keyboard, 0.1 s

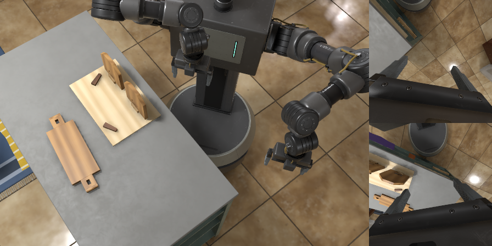R 36 1211 776, 0 100 0, 96 0 -27, 110. L 343 1277 473, 0 100 0, 96 0 -27, 110. Base. Camera 1544, 1 90 44, 100 -1 0

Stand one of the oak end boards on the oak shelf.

B 0 0 -3.3
